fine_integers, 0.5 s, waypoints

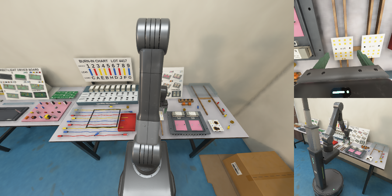R 399 -97 62, 0 0 -100, -3 100 0, 91. Base. Head 0 45. Camera -88 0 709, 71 0 -71, 0 -100 0
39888,-9693,6212,-433,31404,17,9050,0,0,0,-12,7840

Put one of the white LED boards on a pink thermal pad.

39688,-9693,2612,-434,31394,15,9103,16,4,-4,-16,7840
